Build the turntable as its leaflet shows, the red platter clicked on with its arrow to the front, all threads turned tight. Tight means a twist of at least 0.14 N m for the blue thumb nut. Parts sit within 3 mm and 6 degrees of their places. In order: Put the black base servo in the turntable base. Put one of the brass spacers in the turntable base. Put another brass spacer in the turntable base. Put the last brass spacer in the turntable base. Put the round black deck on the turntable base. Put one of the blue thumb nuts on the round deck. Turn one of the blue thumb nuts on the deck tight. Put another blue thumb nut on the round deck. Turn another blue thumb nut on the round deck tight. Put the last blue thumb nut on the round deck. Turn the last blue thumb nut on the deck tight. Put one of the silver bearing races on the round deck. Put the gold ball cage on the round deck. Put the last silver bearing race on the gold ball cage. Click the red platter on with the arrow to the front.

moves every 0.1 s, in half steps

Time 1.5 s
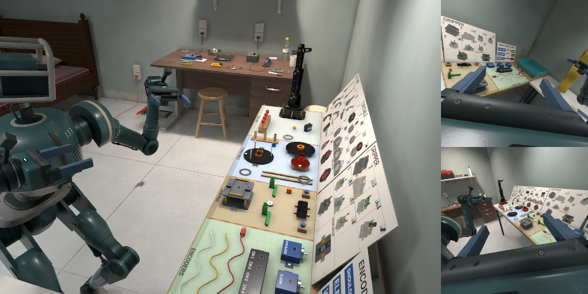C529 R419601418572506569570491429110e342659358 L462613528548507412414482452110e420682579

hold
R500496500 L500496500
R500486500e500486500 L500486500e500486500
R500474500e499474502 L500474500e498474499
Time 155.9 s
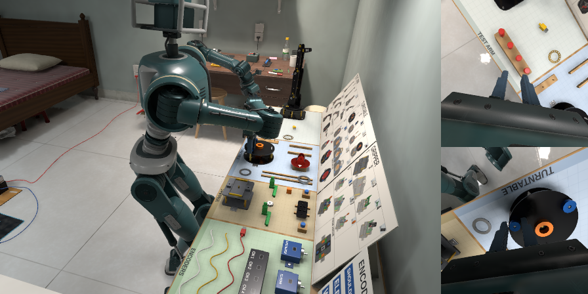C529 R540678561501600499537500593027e542611487 L552657641538591519545500410027e470596675

R500500500500392500500
R500500500499392502500
R500500500499390502500
R500500500500390500500
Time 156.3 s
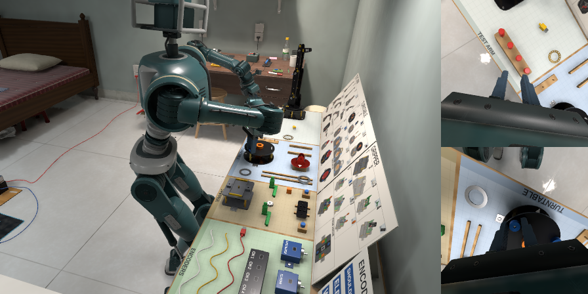C529 R540678561501600500456501590027e543608488 L552657641538591519545500410027e470596675

R500500500500390500500
R500498500500396500483
R500500500499426502500
R500500500499462502500
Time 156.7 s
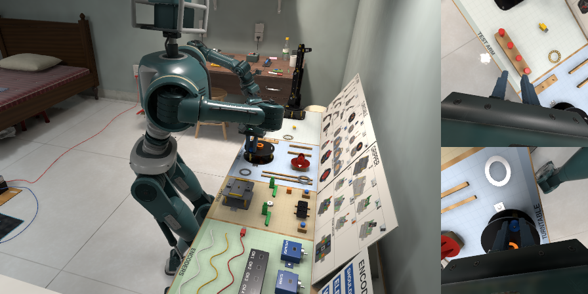C529 R540678561501600500408501539020e543605488 L552657641538591519545500410027e470596675

R500502500500484500500
hold
hold
hold
hold
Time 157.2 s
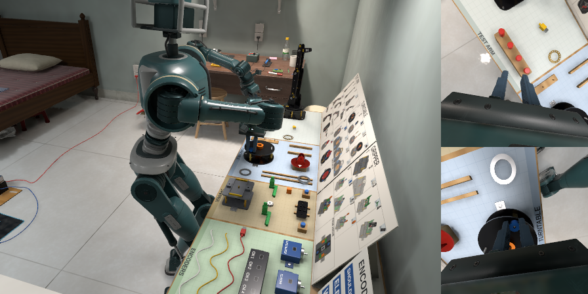C529 R540678561501600500405501532019e543605488 L552657641538591519545500410027e470596675

R500500500500546500500
R500500500500590500500
R500500500500604500500
R500500500501606498500
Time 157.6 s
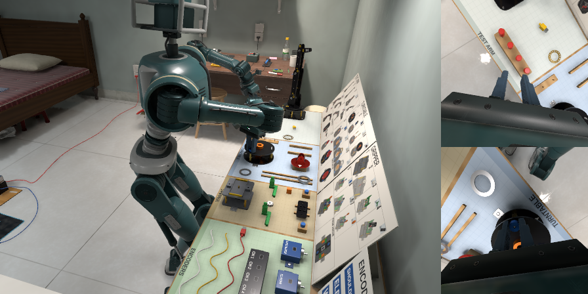C529 R540678561501600500443501582019e543607488 L552657641538591519545500410027e470596675

R500500500501606498500
R501500498500606500500
R501500498500606500500e497520498
R501500498500608500500
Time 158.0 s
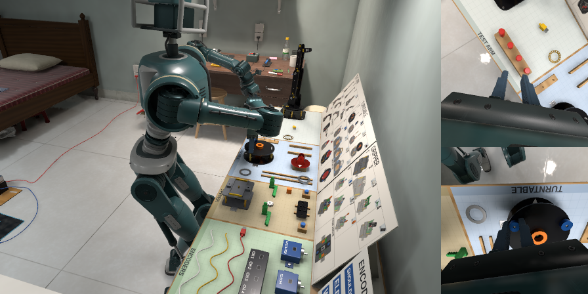C529 R540678561501600500520500598019e543610487 L552657641538591518545500410027e470596675

R501500498500606500500
R501500498500606500500
R501500498500604500500
R501500498500606500500
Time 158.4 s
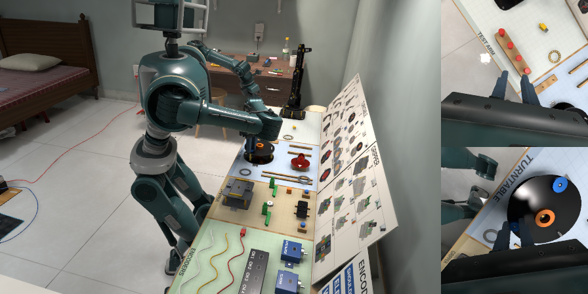C529 R540678561501600500585499553019e542613487 L552657641538591518545500410027e470596675

R501500498498606499500
R501500498498606499500
R499500497501608498500
R499500497501606498500
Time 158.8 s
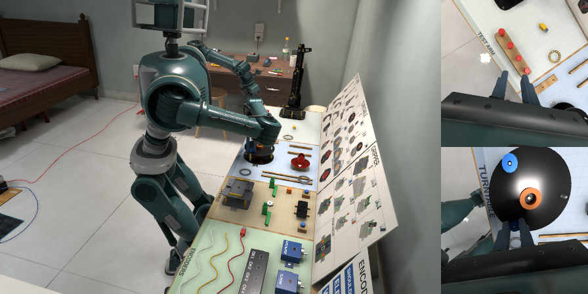C529 R540678561501600500597499475019e541617486 L552657641538591518545500410027e470596675

R499500497500606500500
R499500497500604500500
R499500497500606500500
R499500497500606500500e488530500
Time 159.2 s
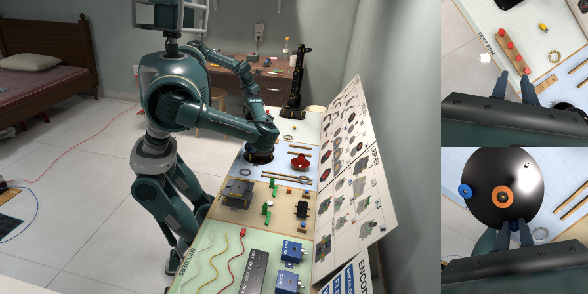C529 R541678561501600500549499413019e539622486 L552657641538591518545500410027e470596675

R498500499500606500500
R498498499500606500500
R498498499500604500500
R498498499500600500500
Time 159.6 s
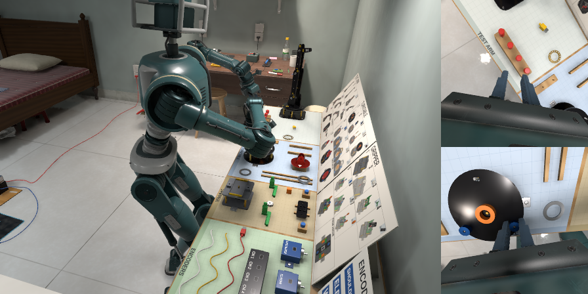C529 R541678561501600500472500404019e537628486 L552657641538591518545500410027e470596675

R498498499500572500500
R499498502500538500500
R499498502500516500500
hold
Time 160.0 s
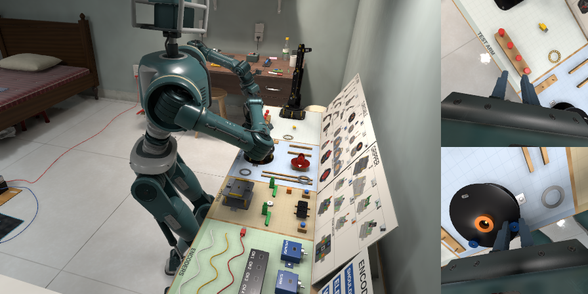C529 R540678561501600499449500414019e535630486 L552657641538591519545500410027e470596675

hold
R500498500500502500510
R500498500500502500508
hold
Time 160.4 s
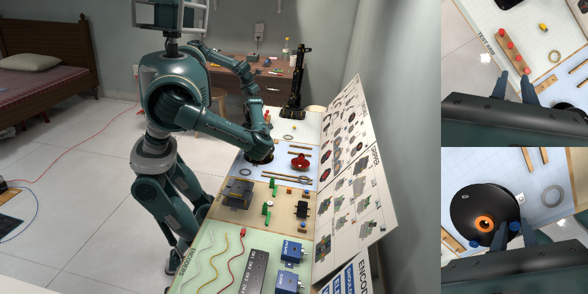C529 R540678561501600499448500415027e535630486 L552657641538591519545500410027e470596675

hold
R500498500
R500478500
R501452498500502500506
R502430492499504497500e525444496
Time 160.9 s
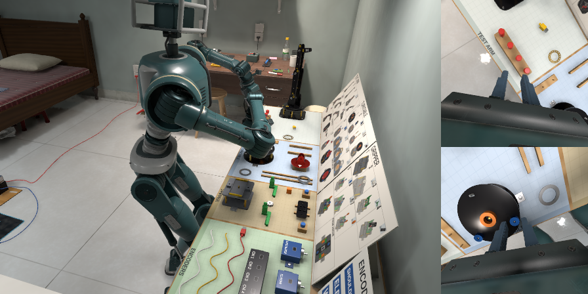C529 R540671560501600499447500415032e536628486 L552657641538591518545500410027e470596675

R506420478497508494500e534414485
R513436445494512490500e524426454
R520460413495512488500e512440424
R525484397495510488500e500454403
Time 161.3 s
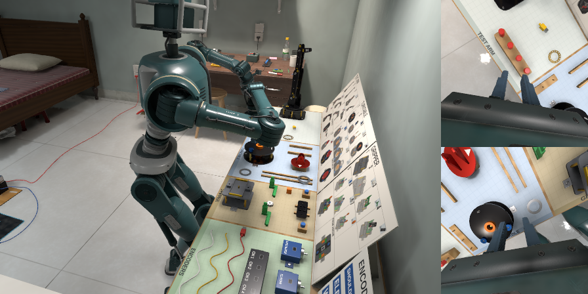C529 R544659547510599496440503420033e542612476 L552657641538591518544500410027e470596675

R524496394495510488500e487476398
R525500392495510488500
R524500391495510488500
R524500391495510488500
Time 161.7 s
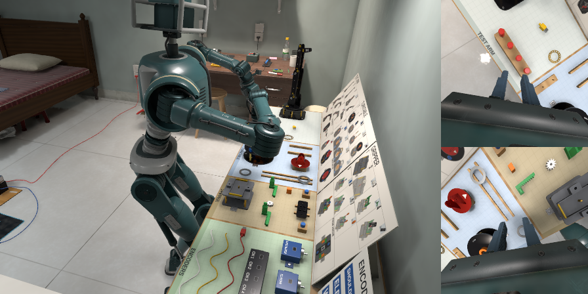C529 R549659523519598492435507424033e537609454 L552657641538591518544500410027e470596675

R524500394498510487500
R523498393498510487500
R518498393495510488500
R514500392495508488500
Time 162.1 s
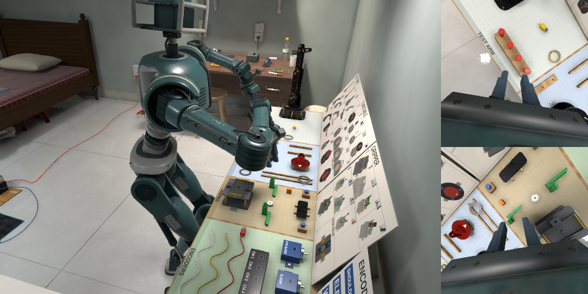C529 R554658499528595489430512429033e525607434 L552657641538591518544500410027e470596675

R512500391494508490500e425482422
R506498393494510494500e421486429
R502498393494512499500
R497500390495512501500
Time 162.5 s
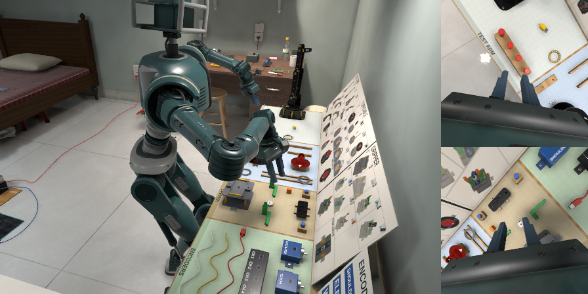C529 R555658475530594483426512434033e508604418 L552657641538591518544500410027e470596675

R495500389495512501500
R492500389492512502500
R490500393492510502500
R489500392495510501500
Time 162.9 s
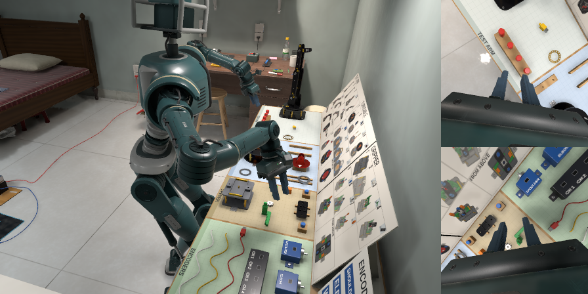C529 R554658450527593476420508440033e490600409 L552657641538591518545500410027e470596675

R488500389495512501500
R487500391494512503500
R488500394494510503500
R486498393493510500500
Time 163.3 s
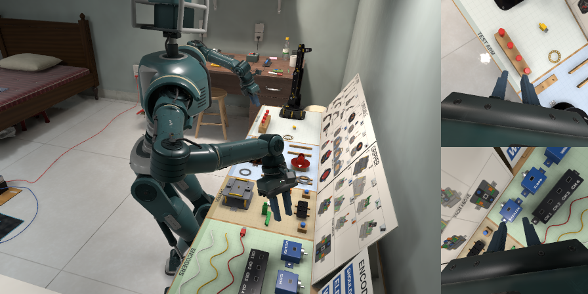C529 R551658426523593470415504447033e474597406 L552657641538591518545500410027e470596675

R482498391493512500500
R478498390492512502500
R477500392492512502500
R473500394494512499500
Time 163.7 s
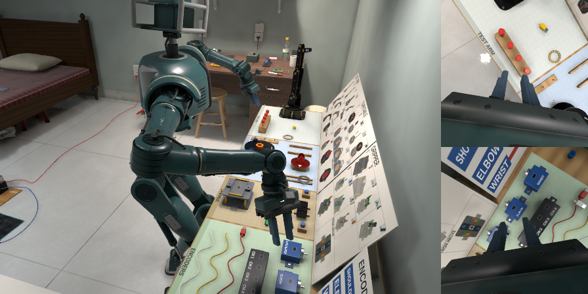C529 R546658402519591463411501455033e464594406 L552657641538591518545500410027e470596675

R469498394494510499500e457494503
R463498396492510498500e460496502
R461498399492510498500e463496504
R458498397493510496500
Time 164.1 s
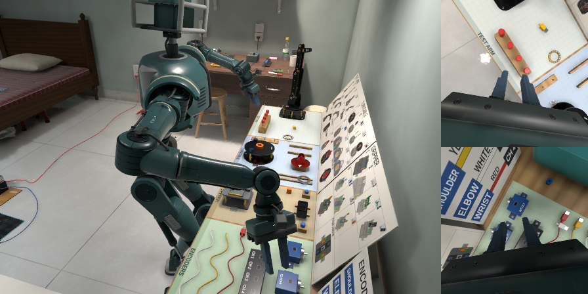C529 R538658379518589458408500462033e456593406 L552657641538591518545500410027e470596675

R456500401493510496500
R453498401492510498500
R453498401492510498500
R453500401490512497500
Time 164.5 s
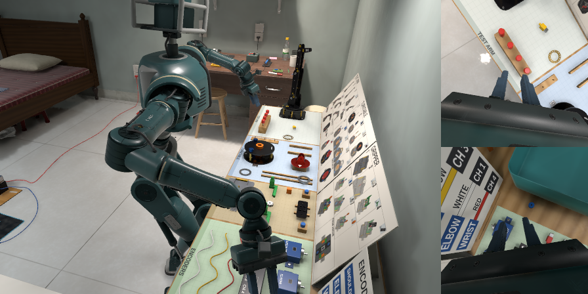C529 R528657356516586452405500469033e450591407 L552657641538591518545500410027e470596675

R452506403490512497500
R461528420490510497500
R472548440492510498500e516512496
R484550468494508499500
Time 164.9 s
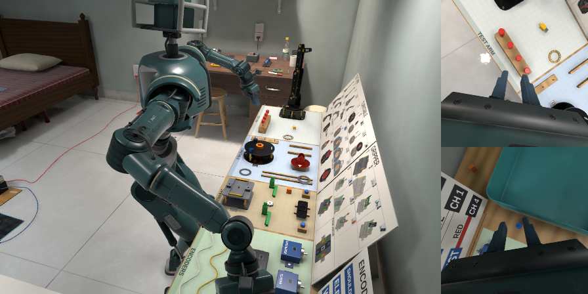C529 R520665340513583445403501477033e452592407 L552657641538591518545500410027e470596675

R496540491497506498500
R500522500
hold
hold
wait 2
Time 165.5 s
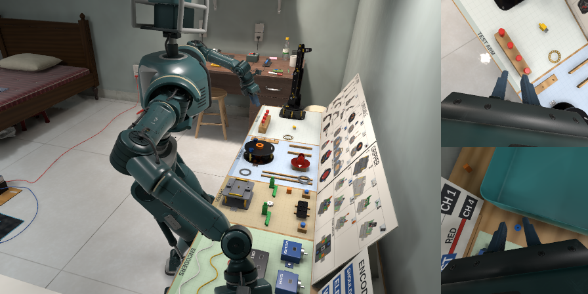C529 R520669340513582444402501478033e454593407 L552657641538591519545500410027e470596675

R500518500
R500538500
R503552499
R503556499
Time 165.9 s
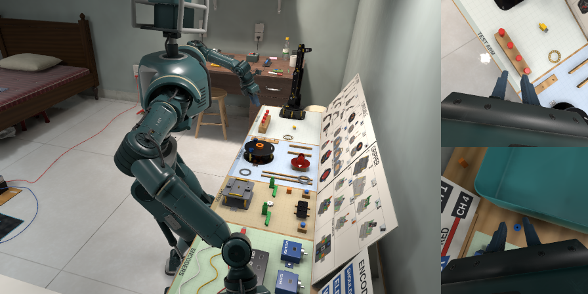C529 R520676340513582444402501479033e458594406 L552657641538591519545500410027e470596675

R503546499
R500530500
R498514499
R500504500
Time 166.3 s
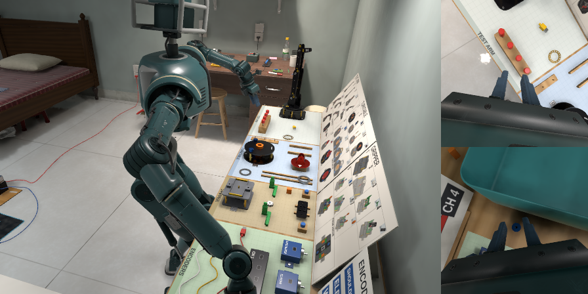C529 R520683339513582444402501478033e462595406 L552657641538591519545500410027e470596675

hold
hold
R500516500
R501532503
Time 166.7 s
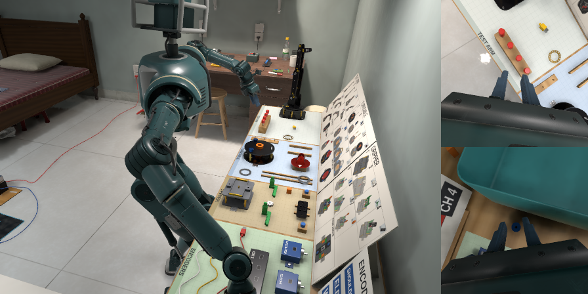C529 R520685340513582444402501478033e463596406 L552657641538591518545500410027e470596675

R501532503
R500522500
R498510499
R500504500
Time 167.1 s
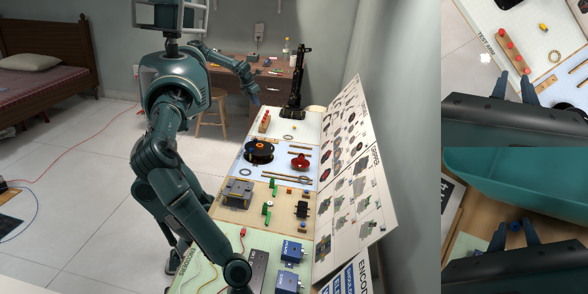C529 R520689340513582444402501478033e466597406 L552657641538591519545500410027e470596675

hold
hold
R500500500498498499477
hold
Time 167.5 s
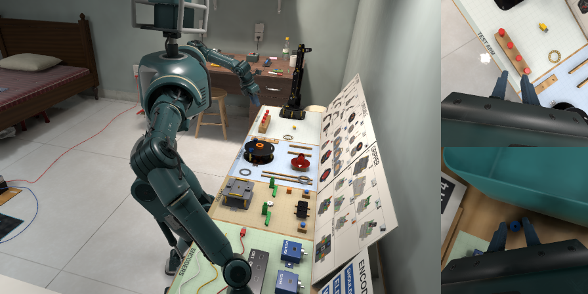C529 R520690340514581444403501478027e466597406 L552657641538591519545500410027e470596675

R500500500500500500500
hold
hold
hold
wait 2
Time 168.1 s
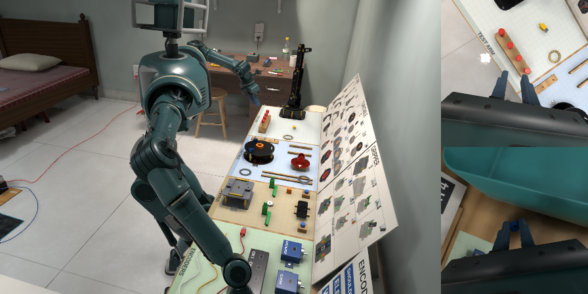C529 R520690340514582444402501478019e466597406 L552657641538591519545500410027e470596675

R500476500
R500452500
R500440500
R500436500
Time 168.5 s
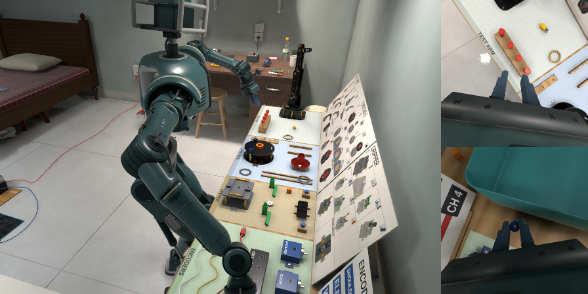C529 R520679340514582444402501478019e461595406 L552657641538591519545500410027e470596675

R500434500
R502432501e466494503
R505426503500492500500e462498506
R511422513500484500500
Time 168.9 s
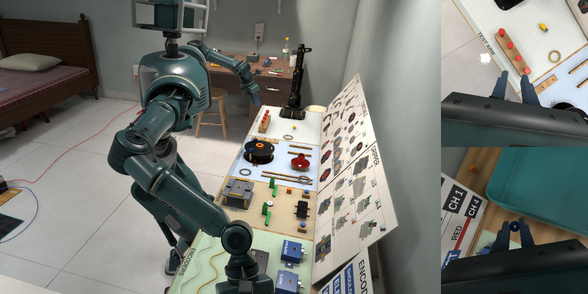C529 R521663341516582445403501474019e453592407 L552657641538591519545500410027e470596675

R527440541500480500500
R544466572500476500500
R554488587499476502500
R557498593500476500500
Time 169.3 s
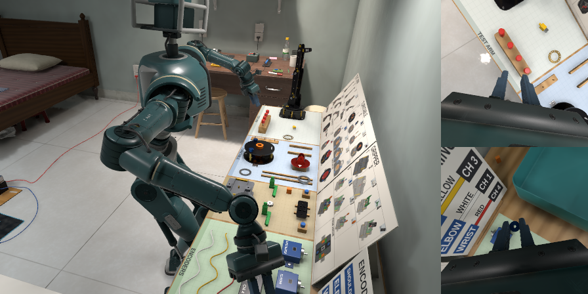C529 R530656356525581448409500458019e448591408 L552657641538591519545500410027e470596675

R560502597501478498500
R557502597500478500500
R557502597500478500500
R555502596502478501500
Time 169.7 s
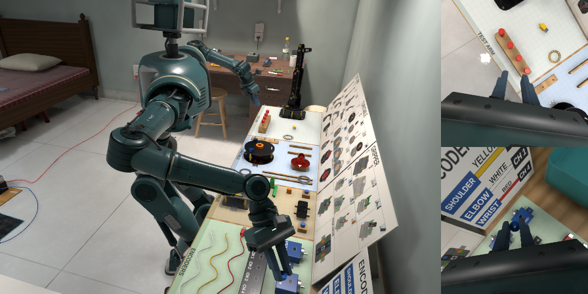C529 R543656378534581452418500443019e451591407 L552657641538591519545500410027e470596675

R552500597502478501500
R550500598501478498500
R544500599500478500500
R541502602500478500500
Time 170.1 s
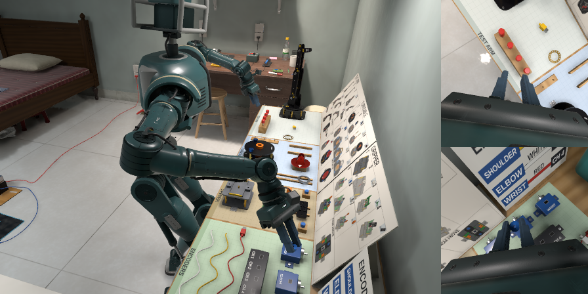C529 R554656400541581459429500430019e459593406 L552657641538591519545500410027e470596675

R539502605500478500500
R536500606500476500500
R531500606500476500500
R529500607502476501500
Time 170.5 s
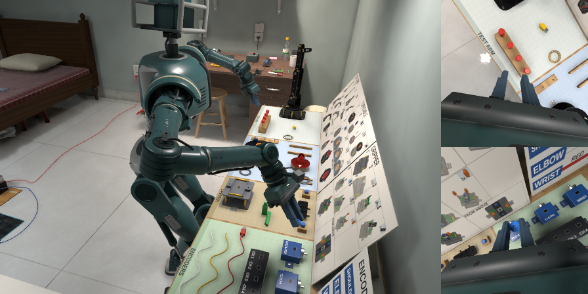C529 R561656424548581466442500418019e469596406 L552657641538591519545500410027e470596675

R526500607502476501500
R523500608500476500500e563516506
R522500610501478498500e569512512
R522500610501478498500
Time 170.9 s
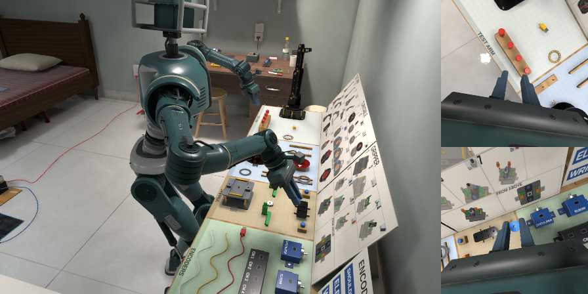C529 R566656448553581476457501410019e483599408 L552657641538591519545500410027e470596675

R522502610500476500500
R520502609500476500500
R518500609502476501500
R516500608500476500500e580510542
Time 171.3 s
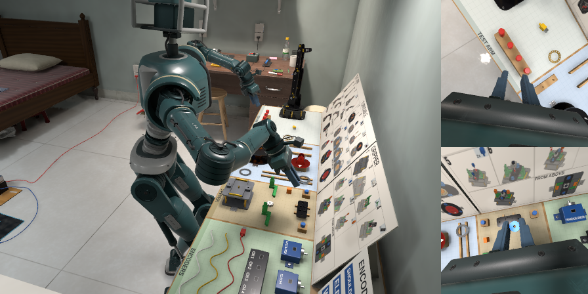C529 R570657472556581486475500403019e500604414 L552657641538591519545500410027e470596675

R515500610500476500500
R512500611500476500500
R506500610500478500500
R502500609501480498500
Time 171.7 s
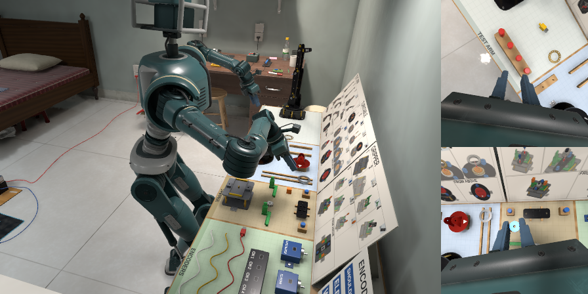C529 R572657497558581495492500400019e517607426 L552657641538591519545500410027e470596675

R498500612501480498500e566512570
R496500611502480501500e561508574
R493500612502478501500e555508580
R490500610500478500500e549508579
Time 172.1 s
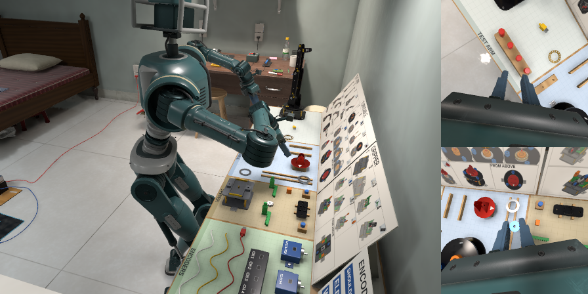C529 R571657521558581504507500400019e531609442 L552657641538591519545500410027e470596675

R488500609500480500500e544506583
R487500610500480500500
R486500612501478498500
R485502609501478498500
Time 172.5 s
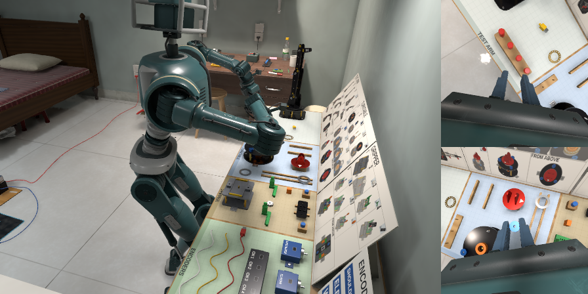C529 R568657546557581513523500403019e539611461 L552657641538591519545500410027e470596675

R486510605502474501500
R487524594502472501500
R489548575500474500500e502518552
R493568552501480498500e496526530
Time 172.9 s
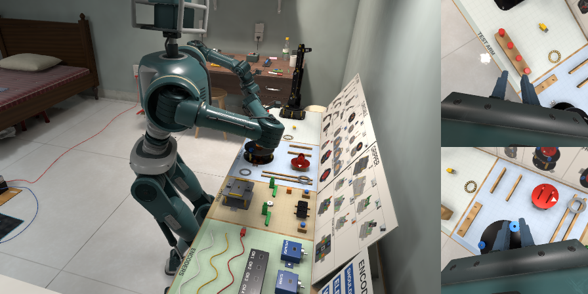C529 R565664565553581523541499409019e541614476 L552657641538591519545500410027e470596675

R497562526503486499500
R497546505502490501500
R499524497
R501508498500498500500
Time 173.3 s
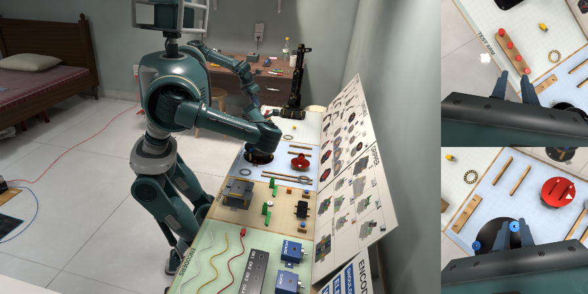C529 R565673567552581527546500411019e540619477 L552657641538591519545500410027e470596675

hold
hold
R501504498
R501508498498502499500
R501508498
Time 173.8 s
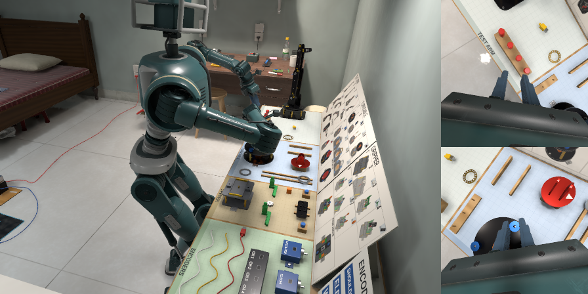C529 R565674567552581527546499411019e540619478 L552657641538591519545500410027e470596675

R500506500
R500506500
hold
hold
